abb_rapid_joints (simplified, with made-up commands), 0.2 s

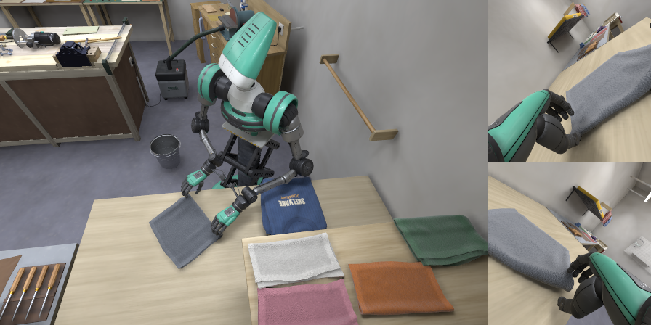R joints 17 16 -56 108 -37 -83 73, 453 -30 49, 36 -10 -93, 89 -25 38, 48, tips 15 19 124, 20 83 124, 4 82 124, -13 76 121, -28 78 109. L joints 0 32 -13 111 21 -38 10, 514 204 53, 37 -10 -92, -89 25 -38, 33, tips 15 -23 125, 21 -70 125, 4 -71 126, -13 -71 122, -28 -73 109. Torso joints 291. Base. Camera 853 574 1126, -53 -37 -77, -59 81 2
T_ROB_R: MoveAbsJ [17.0,15.7,-56.4,107.9,-37.3,-83.4,72.7], v10, fine, tool0;
T_ROB_R: g_MoveTo 48.4;
T_ROB_R: Set_thumb [15.1,18.8,124.3];
T_ROB_R: Set_index [20.2,82.6,124.1];
T_ROB_R: Set_middle [4.4,81.8,124.1];
T_ROB_R: Set_ring [-12.6,75.7,121.5];
T_ROB_R: Set_little [-27.5,78.1,109.1];
T_ROB_L: MoveAbsJ [0.2,32.2,-13.1,110.9,21.2,-38.1,10.1], v10, fine, tool0;
T_ROB_L: g_MoveTo 32.6;
T_ROB_L: Set_thumb [15.0,-23.0,124.6];
T_ROB_L: Set_index [20.8,-70.4,125.0];
T_ROB_L: Set_middle [3.8,-70.8,125.7];
T_ROB_L: Set_ring [-12.7,-71.4,121.8];
T_ROB_L: Set_little [-27.7,-73.3,109.5];
Set_torso [290.8];
Set_base [0.0,0.0,0.0];

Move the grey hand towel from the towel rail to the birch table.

T_ROB_R: MoveAbsJ [16.8,15.4,-56.2,109.0,-36.5,-84.7,71.4], v30, fine, tool0;
T_ROB_R: g_MoveTo 56.3;
T_ROB_R: Set_thumb [15.1,15.3,124.2];
T_ROB_R: Set_index [20.2,85.6,125.1];
T_ROB_R: Set_middle [4.4,86.9,125.1];
T_ROB_R: Set_ring [-12.6,78.9,121.5];
T_ROB_R: Set_little [-27.6,81.3,109.0];
T_ROB_L: MoveAbsJ [0.6,33.0,-12.9,112.0,22.1,-40.7,10.4], v30, fine, tool0;
T_ROB_L: g_MoveTo 42.6;
T_ROB_L: Set_thumb [15.0,-16.0,124.6];
T_ROB_L: Set_index [20.8,-77.4,126.0];
T_ROB_L: Set_middle [3.8,-77.8,125.7];
T_ROB_L: Set_ring [-12.7,-78.4,121.8];
T_ROB_L: Set_little [-27.7,-80.3,109.5];
